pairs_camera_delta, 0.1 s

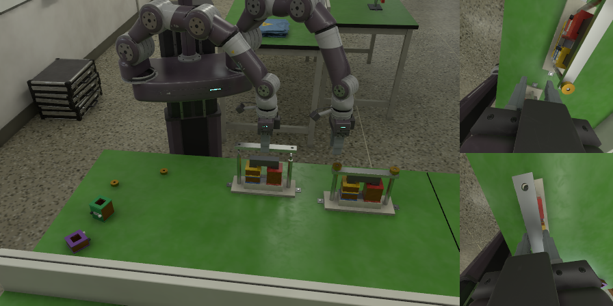R 120 -24 1352, 2 82 58, -14 57 -81, 28. L 357 -21 1345, 3 82 58, -3 58 -82, 39. Base. Camera 948, -2 -82 -58

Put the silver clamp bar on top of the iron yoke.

R: position x=+0 y=+1 z=+2 grip=-10 | L: position x=+0 y=+0 z=+0 | base forward=+0 left=+0 turn_left=+0.0
